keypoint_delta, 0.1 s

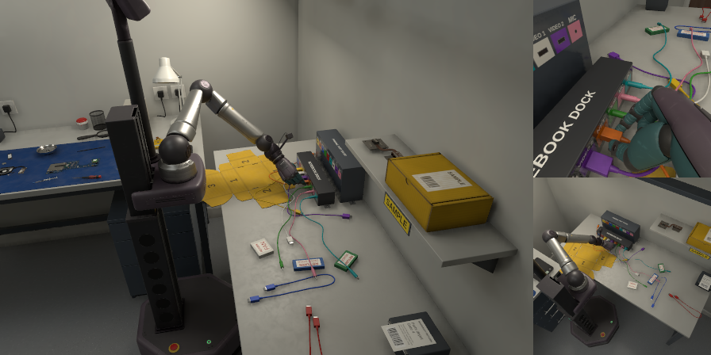R 124 932 1455, 59 80 13, 23 -2 -97, 3, tips 17 35 124, 15 59 126, 7 45 63, -10 43 56, -22 42 51. Base. Camera 1819, -2 53 85, 100 4 0

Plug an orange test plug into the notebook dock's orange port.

R499501499499500505501500496t499496500i500504500m500500500r500500500l500500500
